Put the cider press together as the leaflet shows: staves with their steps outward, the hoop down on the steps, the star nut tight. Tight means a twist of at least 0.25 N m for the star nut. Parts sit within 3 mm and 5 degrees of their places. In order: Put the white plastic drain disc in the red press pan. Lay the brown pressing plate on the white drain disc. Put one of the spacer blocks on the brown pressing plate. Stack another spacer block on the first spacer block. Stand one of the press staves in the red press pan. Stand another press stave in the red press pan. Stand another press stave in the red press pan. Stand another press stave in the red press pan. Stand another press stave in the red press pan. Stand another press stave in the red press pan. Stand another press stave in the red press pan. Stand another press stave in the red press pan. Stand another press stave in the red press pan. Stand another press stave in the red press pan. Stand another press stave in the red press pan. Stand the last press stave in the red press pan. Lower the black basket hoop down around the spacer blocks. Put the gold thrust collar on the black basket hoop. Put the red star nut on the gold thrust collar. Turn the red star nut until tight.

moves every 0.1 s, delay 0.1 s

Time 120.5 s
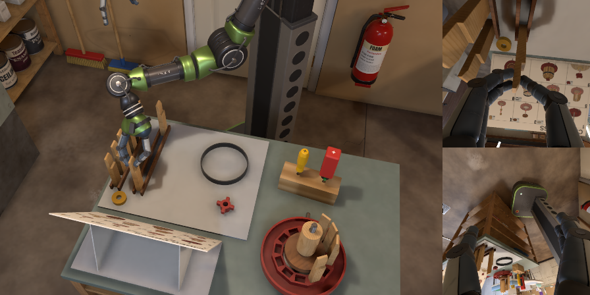C553 R401752608529595489567488573126t500425646i512574647m488574647e478724617 L432766440482581444597504474006t500512645i512489647m488489646e506714507

L515461487503502500500
L526462477506503500500
L538465465508504500500
L548468455509505501500
L555472449510506501500
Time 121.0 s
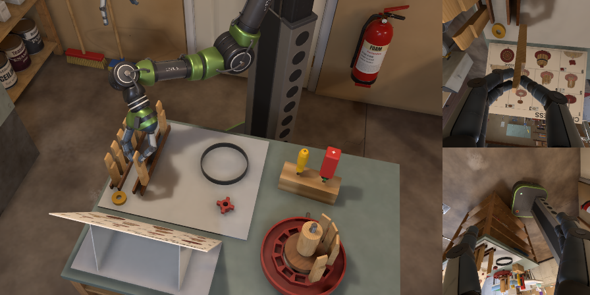C553 R401752608529595489567488573126t500425646i512574647m488574647e478724617 L445750428479586454595507469006t500512645i512489647m488489646e512716503

L558477447510508502500
L559481446510509503500
L559484446510509504500
L560486447509510504500
L560488447507510505500
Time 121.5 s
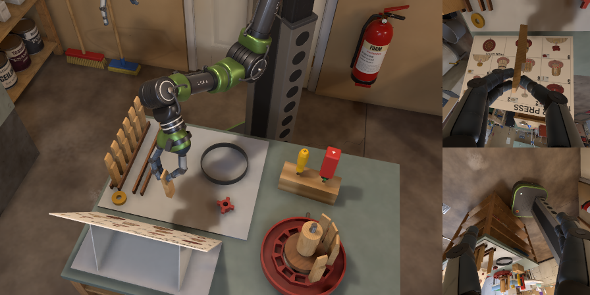C553 R401752608529595489567488573126t500425646i512574647m488574647e478724617 L470743405469591471589517459006t500512645i512489647m488489646e522717494

L561490446505510506500
L562492446504510506500
L563494447503510506500
L564495447501510506500
L565497448499510506500
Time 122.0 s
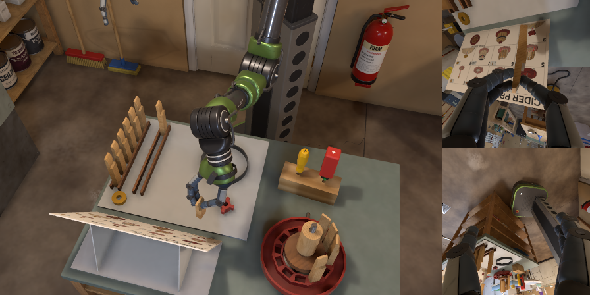C553 R401752608529595489567488573126t500425646i512574647m488574647e478724617 L495740382457589482580528447006t500512645i512489647m488489646e530713481

L566498449497509506500
L567499450496508505500
L568500451494507504500
L569502453493506503500
L570503455492505502500
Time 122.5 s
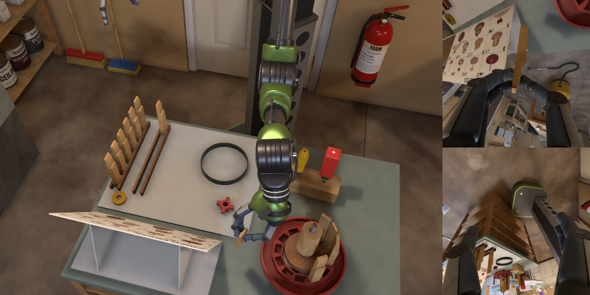C553 R401752608529595489567488573126t500425646i512574647m488574647e478724617 L521740363450585483572529437006t500512645i512489647m488489646e542707468

L572504458491504501500
L573506462490503500500
L575508468490502498500
L575510475490501497500
L571511486490500497500
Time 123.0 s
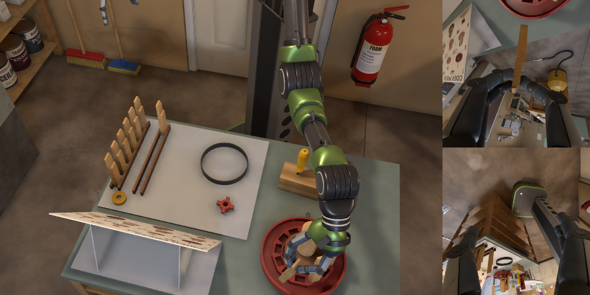C553 R401752608529595489567488573126t500425646i512574647m488574647e478724617 L555744345449582474568520429006t500512645i512489647m488489646e556699458

L565513500491499496500
L557515515491498496500
L549518530492498496500
L539519538493498496500
L527521541494499496500
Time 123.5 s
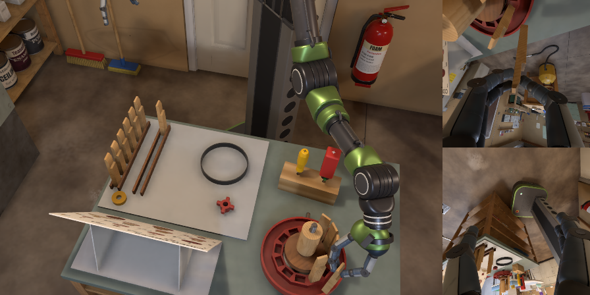C553 R401752608529595489567488573126t500425646i512574647m488574647e478724617 L577752353454581463570508429006t500512645i512489647m488489646e563704467

L514521536495499497500
L503521527
L498516517
L497509509
hold
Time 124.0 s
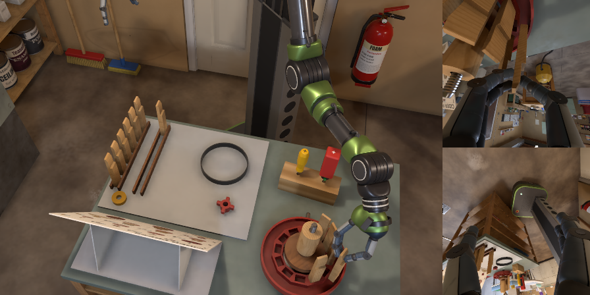C553 R401752608529595489567488573126t500425646i512574647m488574647e478724617 L579759362456581460571504430006t500512645i512489647m488489646e562712478

L500500502
hold
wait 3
L499499502
hold
hold
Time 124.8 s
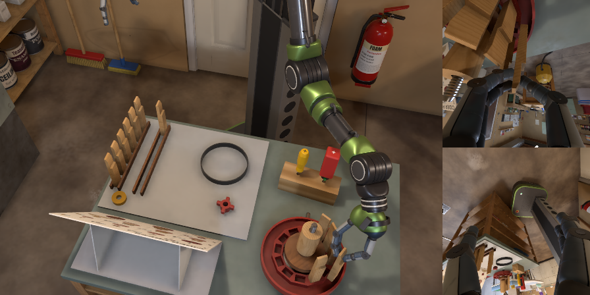C553 R401752608529595489567488573126t500425646i512574647m488574647e478724617 L579759362456581460571504430006t500512645i512489647m488489646e561712478

L500498502
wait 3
L499499503
L498499504
L496499506
L495499506
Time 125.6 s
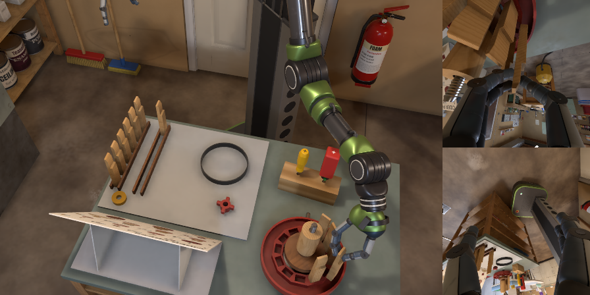C553 R401752608529595489567488573126t500425646i512574647m488574647e478724617 L578759363456581460571504430006t500512645i512489647m488489646e561713479

L495499507
L495499506501501501500
L496499506
L496499506
L496499507
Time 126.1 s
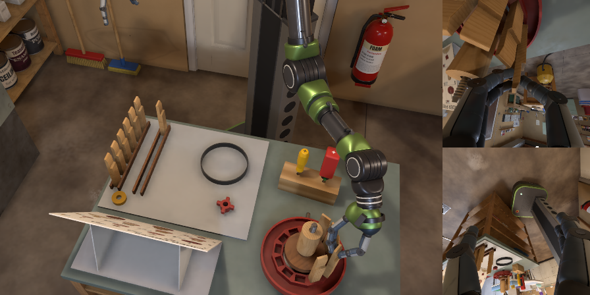C553 R401752608529595489567488573126t500425646i512574647m488574647e478724617 L576759365455581461570505429006t500512645i512489647m488489646e560714481

L497501505
L498503503
L500505502
L500506502
L501506502
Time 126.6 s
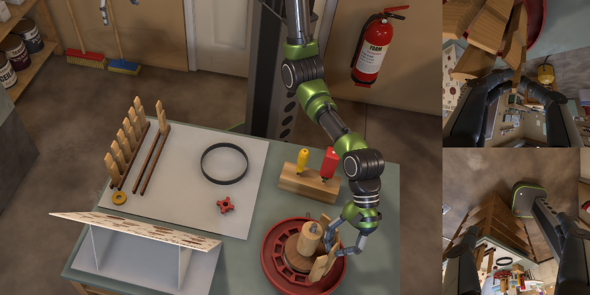C553 R401752608529595489567488573126t500425646i512574647m488574647e478724617 L575761366455581461570505429006t500512645i512489647m488489646e559714482

L501505501
L501505501
L500505501
L500506501
L500506502
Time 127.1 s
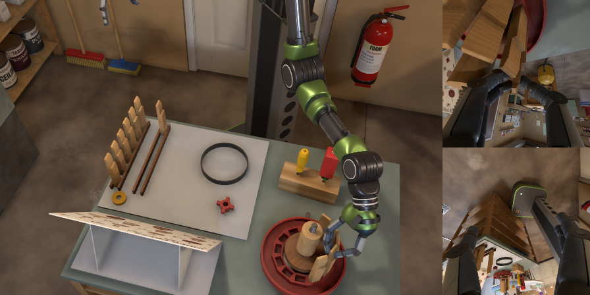C553 R401752608529595489567488573126t500425646i512574647m488574647e478724617 L575764366455581461570505429006t500512645i512489647m488489646e559714482

L500505502
L501505501t500492497i500507497m500507497
Lt500497499i500503499m500502499
Lt500501500i500499500m500499500
Lt500502500i500498500m500498500
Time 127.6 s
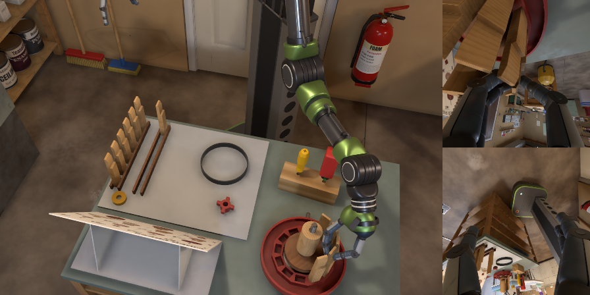C553 R401752608529595489567488573126t500425646i512574647m488574647e478724617 L575766366455581461570505429009t500514645i512488647m488488647e560714481

Lt500503500i500497500m500497500
Lt500504500i500496500m500496500
Lt500505500i500494500m500495500
L501499501
Li500497500
L501492501m500498500
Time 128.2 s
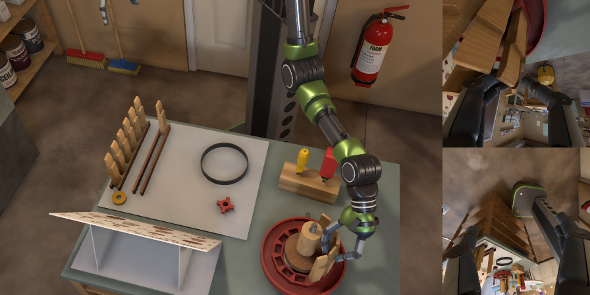C553 R401752608529595489567488573126t500425646i512574647m488574647e478724617 L575766366455581462570505429020t500519645i512482647m488483647e560714481

L500480501
L497465500501500501500t500503500i500497500m500497500
L491452499503501502500
L480445498505502504500i500498500
L467444497507502505500
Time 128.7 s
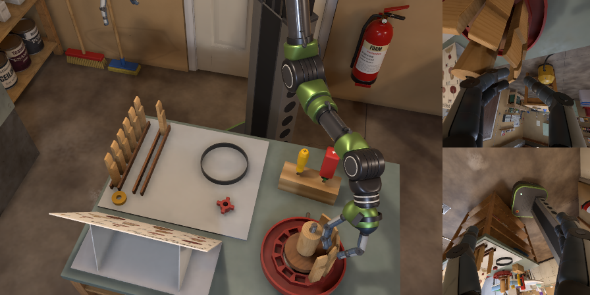C553 R401752608529595489567488573126t500425646i512574647m488574647e478724617 L573755365454581463570507429025t500522645i512479647m488480647e559713480

L453449498509502506500
L441455501511502507500
L433465508513501507500
L428476515514501507500
L426487523516500505500
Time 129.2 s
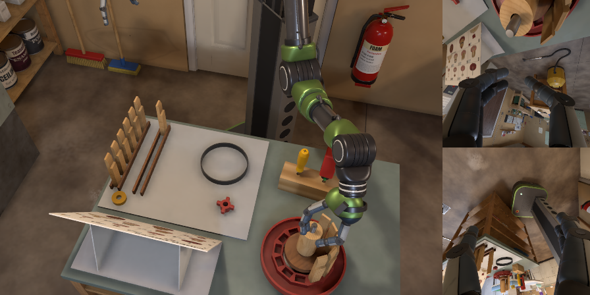C553 R401752608529595489567488573126t500425646i512574647m488574647e478724617 L551736366446581476567524430026t500523645i512479647m488479647e553710473

L427496529516500504500
L428504534516499502500
L430510538516497501500
L431514539516496499500
L432516540515495497500
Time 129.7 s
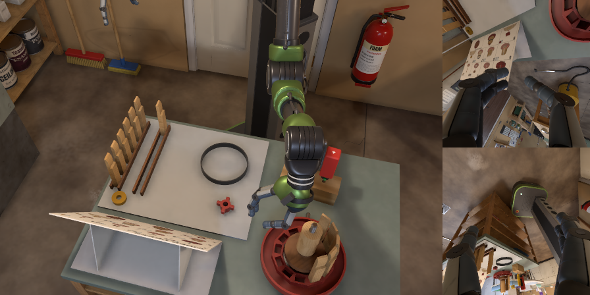C553 R401752608529595489567488573126t500425646i512574647m488574647e478724617 L519736379443582493567542439026t500523645i512479647m488479647e542712475

L432517539514495495500
L432518539512494494500
L431518537510494492500
L431518536509493491500
L430518534507493489500
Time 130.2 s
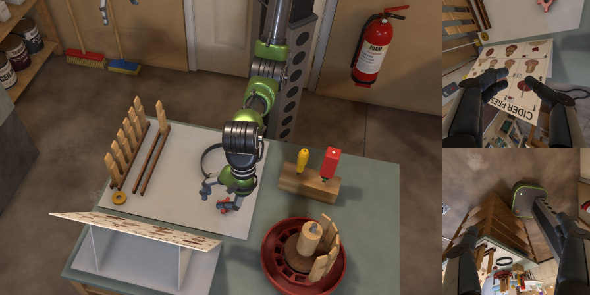C553 R401752608529595489567488573126t500425646i512574647m488574647e478724617 L490744395451587504576545453026t500523645i512479647m488479647e530713479

L430517533504492489500
L429516532502492488500
L428514531500492488500
L428513532498492488500
L428512533496492488500
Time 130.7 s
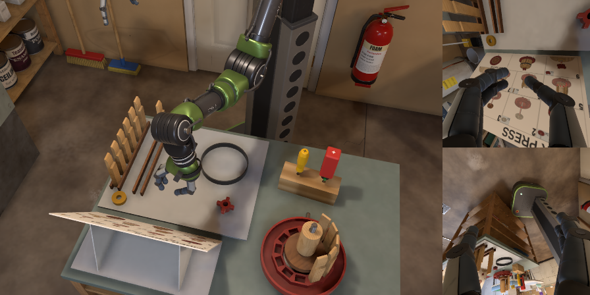C553 R401752608529595489567488573126t500425646i512574647m488574647e478724617 L460752408466594504588533465026t500523645i512479647m488479647e513708481

L429511536494493488500
L430509540493493489500
L434507545492494490500
L438505551491494491500
L445504554491496493500
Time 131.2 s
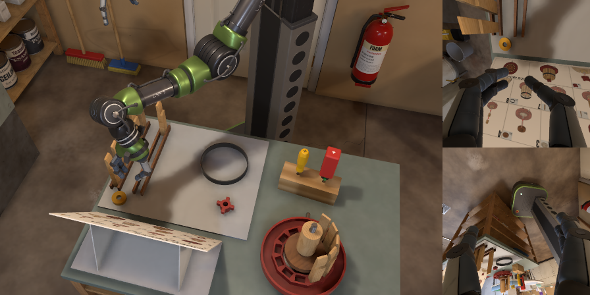C553 R401752608529595489567488573126t500425646i512574647m488574647e478724617 L430757424483598492595515473026t500523645i512479647m488479647e492698485

L454502553492496495500
L465502546494497496500
L477503535496498497500
L487507523497499498500
L495512512
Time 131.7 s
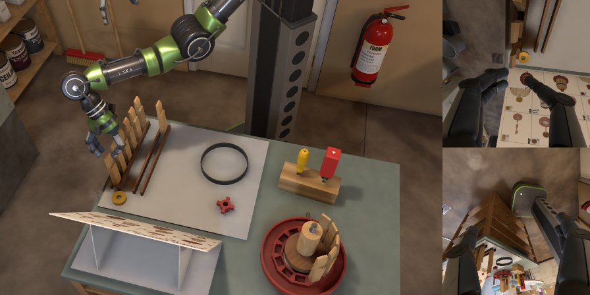C553 R401752609529595489567488573126t500425646i512574647m488574647e478724617 L413759444491598481597504477026t500523645i512479647m488479647e479690493

L499511504
hold
L502503500
hold
hold
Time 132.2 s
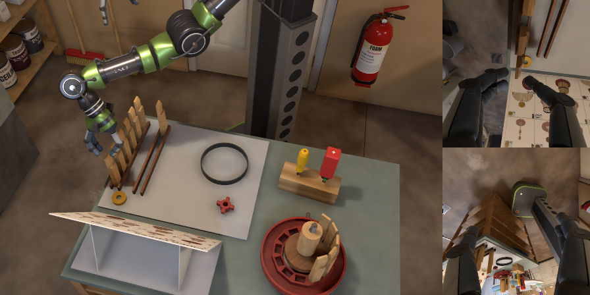C553 R401752608529595489567488573126t500425646i512574647m488574647e478724617 L412762445491598480597504477026t500523645i512479647m488479647e478689493

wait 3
L502499499
L503499499
L503499499
hold
hold
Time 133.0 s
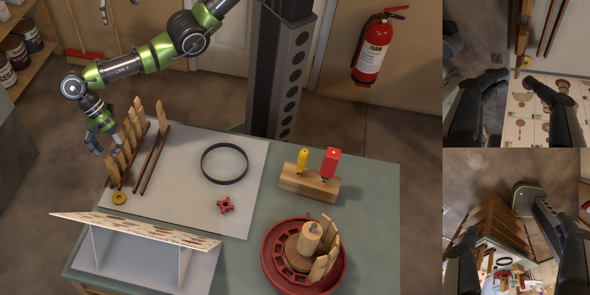C553 R401752608529595489567488573126t500425646i512574647m488574647e478724617 L412762445491598480597504477026t500523645i512479647m488479647e478689493

hold
L502506500
L502513500501499500500
L502517500
L501516500t500497500i500505500m500504500
L501513501500500501500t500496500i500506500m500505500
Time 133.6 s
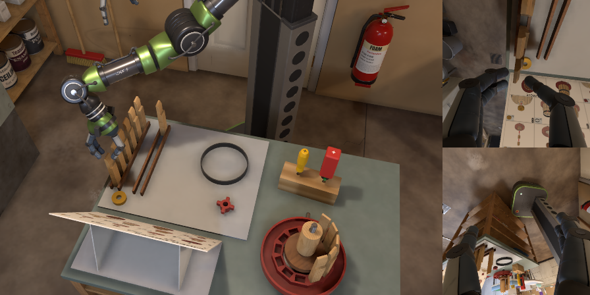C553 R401752608529595489567488573126t500425646i512574647m488574647e478724617 L412767445492598481597504478026t500522645i512479647m488479647e476686492

L502509501t500496500m500505500
Lt500496501i500506500m500505500
Lt500496501i500506500m500505500
Lt500495500i500506500m500505500
L502499500t500494500i500506500m500505500
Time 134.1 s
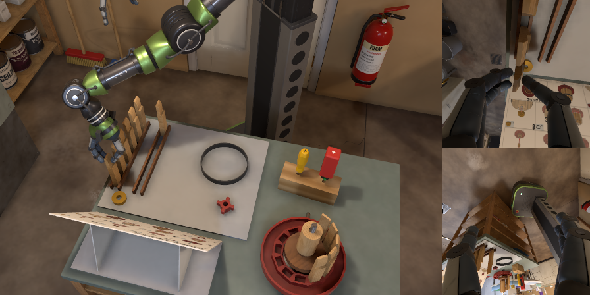C553 R401752609529595489567488573126t500425646i512574647m488574647e478724617 L412770445491598481597504478011t500516646i512489647m488487647e475685492

Lt500494500i500506500m500505500
L502499500t500498499i500503499m500502499
Lt500493497i500506497m500505498
Lt500489494i500509495m500508496
Lt500487494i500510495m500509496
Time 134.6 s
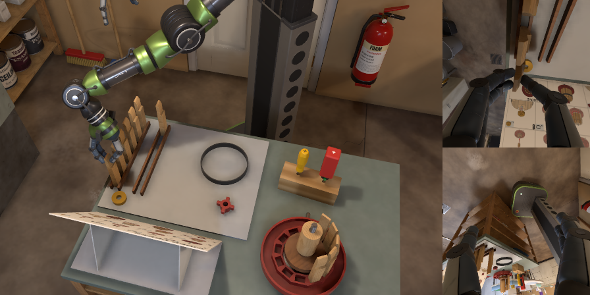C553 R401752608529595489567488573126t500425646i512574647m488574647e478724617 L412770445491598481597504478007t500514646i512491647m488489647e475684491

L502497500m500510496
L502487500
L502477500
L504474499500499501500
L505477495499497502500
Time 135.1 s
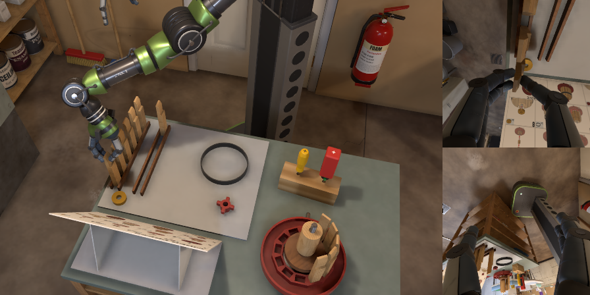C553 R401752608529595489567488573126t500425646i512574647m488574647e478724617 L412766444491598481597505478006t500513645i512491647m488490647e478688492

L510485485497493505500
L515492474496489509500
L525496465494484513500
L535498461492480517500
L543496464491476520500
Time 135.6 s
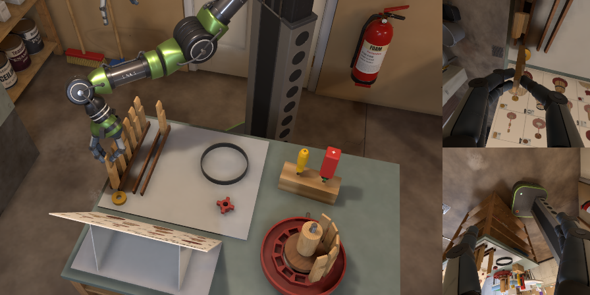C553 R401752608529595489567488573126t500425646i512574647m488574647e478724617 L419761434482594472598517494006t500513645i512491647m488489647e488698491

L548493471490475521500
L551489480490473522500
L552488487490472522500
L552486491490470523500
L551485493491468524500
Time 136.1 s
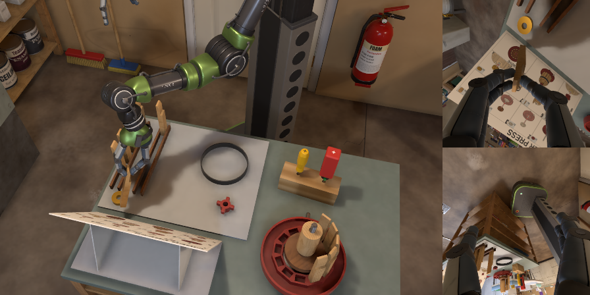C553 R401752608529595489567488573126t500425646i512574647m488574647e478724617 L437757424470582452586546524006t500513645i512491647m488489647e512715498

L550485494491467525500
L549485496492466525500
L548485496492465525500
L547485496493465525500
L546485495494464524500
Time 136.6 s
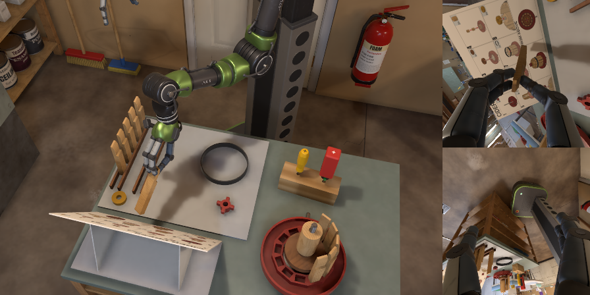C553 R401752608529595489567488573126t500425646i512574647m488574647e478724617 L460750421475562426539577551006t500513645i512490647m488489647e530722509

L545486494495464524500
L543486492497463523500
L542487490498463523500
L541488488499463523500
L541489486499463523500
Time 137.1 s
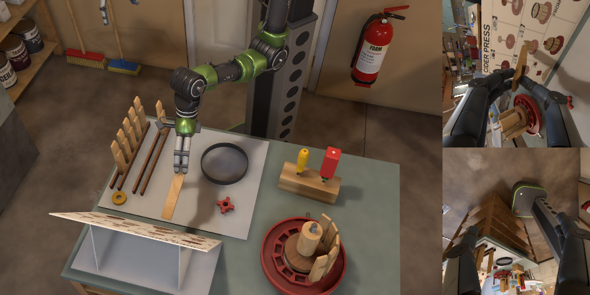C553 R401752608529595489567488573126t500425646i512574647m488574647e478724617 L477745418496554416488583554006t500513645i512490647m488489647e539724515

L540489484500462522500
L539489481501462522500
L537490477502462522500
L537492474503462522500
L536493471505462521500
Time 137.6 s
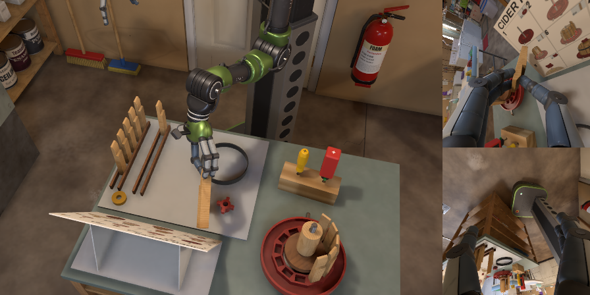C553 R401752608529595489567488573126t500425646i512574647m488574647e478724617 L493740410524559422436570533006t500513645i512490647m488489647e539724512

L535494469506462521500
L534495467506462521500
L533496465507463521500
L533497462508463521500
L533498460508463521500
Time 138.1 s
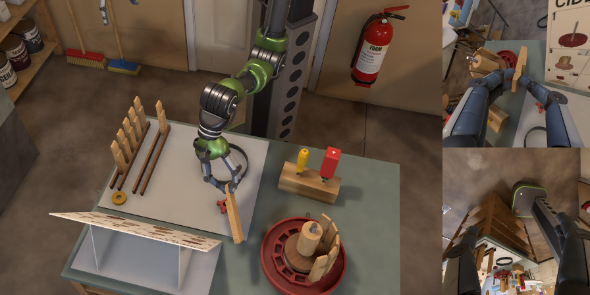C553 R401752608529595489567488573126t500425646i512574647m488574647e478724617 L508739396540575448410544494006t500513645i512490647m488489647e535720497

L533500459509463521500
L533502458509464521500
L534503457510464522500
L535504456510464522500
L536506456509465521500
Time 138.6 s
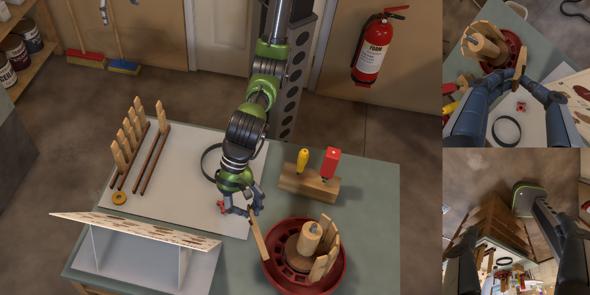C553 R401752608529595489567488573126t500425646i512574647m488574647e478724617 L522741379533592481416520450006t500513645i512490647m488489647e537712476

L538508456509466521500t500489496i500511495m500511495
L541511459509467521500
L545514462508468521500
L549518467507469520500
L551521472506471518500
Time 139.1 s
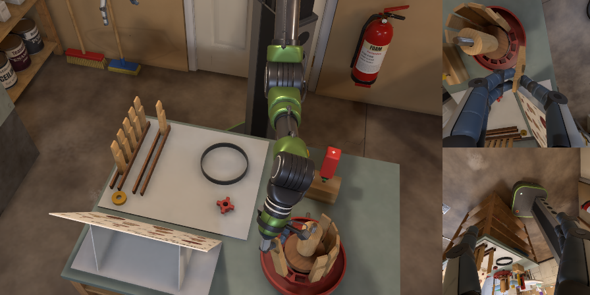C553 R401752608529595489567488573126t500425646i512574647m488574647e478724617 L538746361506600506446508416006t500513645i512491647m488490646e547698457

L548522481504475516500
L542522489502480513500
L530520499501486509500
L518517505500492505500
L508512507500496502500
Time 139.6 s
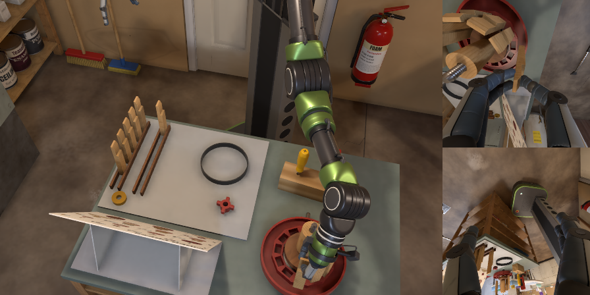C553 R401752608529595489567488573126t500425646i512574647m488574647e478724617 L555755354482598510474505404006t500513645i512491647m488490646e557691451

L503506505
hold
L501499502499500500500
hold
hold
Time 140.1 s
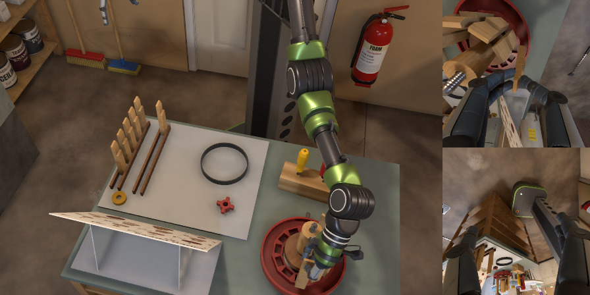C553 R401752608529595489567488573126t500425646i512574647m488574647e478724617 L556758355481598509476505403006t500513645i512491647m488490646e557692452

hold
L500498503500500500500
L501499505
L502499507
L503499508501499500500
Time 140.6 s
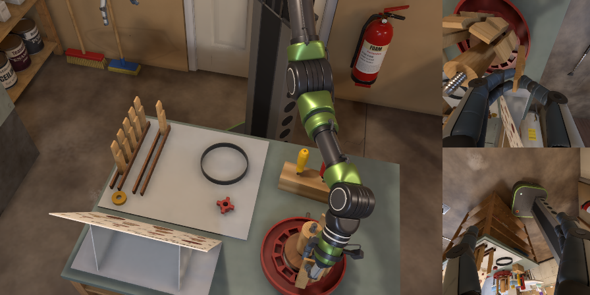C553 R401752608529595489567488573126t500425646i512574647m488574647e478724617 L556758356481598509476504403006t500513645i512491647m488490646e557694453

L503499509
L503499509
L502500509500499500500
L502499508500499500500
L502500508
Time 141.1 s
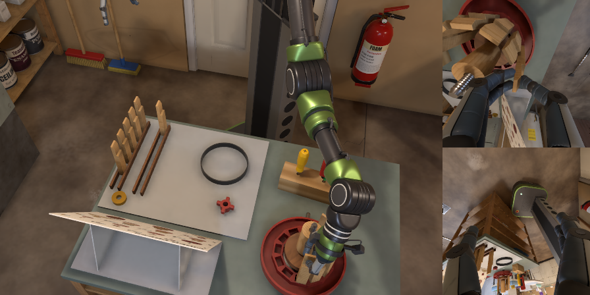C553 R401752608529595489567488573126t500425646i512574647m488574647e478724617 L558758360481598510477505403006t500513645i512491647m488490646e557697456

L502502505
L501504503
L500505502
L500505501
L500506502501500500500
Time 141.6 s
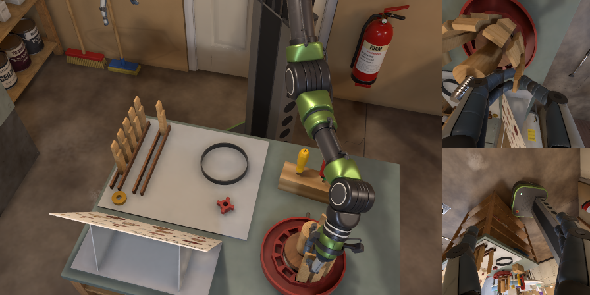C553 R401752608529595489567488573126t500425646i512574647m488574647e478724617 L558760360481598510478505403006t500513645i512491646m488490646e557697457

L500508502
L500499502500500500500
L500498501500500500500
hold
L501497501i500510496m500509496
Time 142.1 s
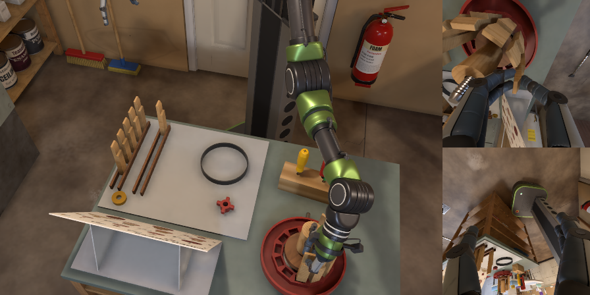C553 R401752608529595489567488573126t500425646i512574647m488574647e478724617 L558760360481598510478506403006t500513645i512491646m488490646e557697457

hold
hold
L500496503
L500494502
L499494501501500500500
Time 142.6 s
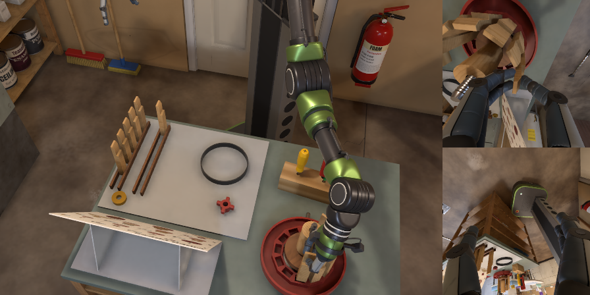C553 R401752608529595489567488573126t500425646i512574647m488574647e478724617 L558759360481598510478506403006t500513645i512491646m488490646e557697457

L498495501
hold
hold
hold
hold
hold
